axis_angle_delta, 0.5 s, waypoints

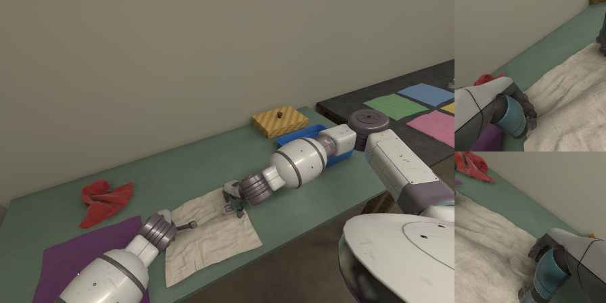R 685 -62 20, 0 0 -100, 99 -14 0, 71, tips 21 12 153, 30 103 155, 6 104 154. L 723 205 20, 1 0 -100, -99 13 0, 0, tips 22 -50 152, 31 -67 155, 6 -63 152. Base. Camera 241 233 773, 64 -41 -65, -57 -82 -5

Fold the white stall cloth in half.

right position: -0.1 0.0 -0.2; rotation: 0.23 0.96 -0.19 0.5; gripper: 1.7; thumb: 0.2 3.7 -0.6; index: 0.0 -2.7 -0.4; middle: 0.0 -1.8 -0.2
left position: 0.0 0.0 0.0; rotation: -0.05 -1.00 -0.04 0.8; thumb: 0.2 -2.0 -0.8; index: -0.2 1.5 -0.6; middle: 0.0 0.2 -0.1
base: 0.0 0.0 0.0
